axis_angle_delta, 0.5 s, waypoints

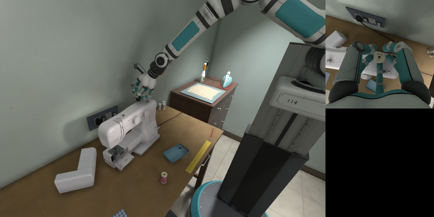R 272 -713 325, 16 -54 -82, -75 47 -46, 40, tips 0 -25 147, 23 -8 146, 15 21 148, -20 27 146, -24 -8 148. Camera 805 -138 676, -70 -51 -50, -62 78 7

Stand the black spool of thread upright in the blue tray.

gripper: 3.4; thumb: 0.0 0.0 0.0; index: 0.0 0.0 0.0; middle: -0.5 -0.7 -0.1; ring: 0.0 0.0 0.0; little: 0.8 0.3 -0.1
